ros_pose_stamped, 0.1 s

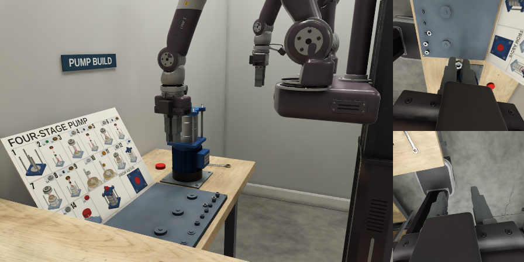R 287 -294 1043, 1 0 -100, 6 -100 0, 44. L 402 245 931, 0 1 -100, 100 -7 0, 12. Base. Camera -24 996 1180, 41 -88 -26, -91 -42 0
right_pose: {position: {x: 0.2872, y: -0.2937, z: 1.0428}, orientation: {x: -1.000, y: -0.029, z: -0.005, w: 0.000}}
right_gripper: {position: 0.0444}
left_pose: {position: {x: 0.4018, y: 0.2446, z: 0.9308}, orientation: {x: -0.730, y: -0.684, z: -0.001, w: 0.003}}
left_gripper: {position: 0.0120}
base: {forward: 0.0000, left: 0.0000, turn_left: 0.000}

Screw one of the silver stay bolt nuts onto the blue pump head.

right_pose: {position: {x: 0.2875, y: -0.2939, z: 1.0427}, orientation: {x: -1.000, y: -0.029, z: -0.005, w: 0.001}}
left_pose: {position: {x: 0.4050, y: 0.2046, z: 0.9730}, orientation: {x: -0.654, y: -0.756, z: 0.005, w: 0.001}}
left_gripper: {position: 0.0082}
